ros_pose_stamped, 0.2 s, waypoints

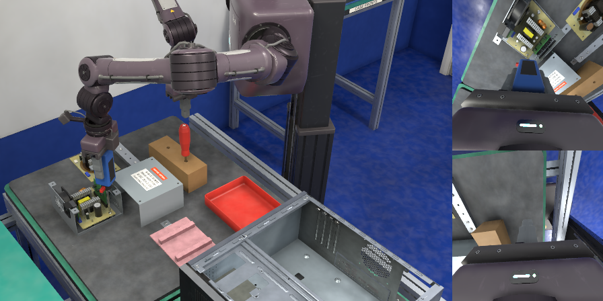R 270 -80 103, 0 0 -100, -87 -50 0, 0. L 509 254 173, 0 0 -100, -44 -90 0, 42. Base. Camera 388 1520 1183, -12 -78 -61, -99 14 2
right_pose: {position: {x: 0.2696, y: -0.0800, z: 0.1035}, orientation: {x: -0.865, y: 0.501, z: 0.000, w: 0.000}}
right_gripper: {position: 0.0000}
left_pose: {position: {x: 0.5091, y: 0.2536, z: 0.1730}, orientation: {x: -0.974, y: 0.228, z: 0.002, w: 0.001}}
left_gripper: {position: 0.0419}
base: {forward: 0.0000, left: 0.0000, turn_left: 0.000}

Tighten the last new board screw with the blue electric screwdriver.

right_pose: {position: {x: 0.2688, y: -0.0804, z: 0.1035}, orientation: {x: -0.865, y: 0.501, z: 0.000, w: 0.001}}
right_gripper: {position: 0.0006}
left_pose: {position: {x: 0.5112, y: 0.2518, z: 0.2508}, orientation: {x: -0.975, y: 0.222, z: 0.002, w: 0.000}}
left_gripper: {position: 0.0319}
base: {forward: -0.0001, left: 0.0002, turn_left: 0.000}
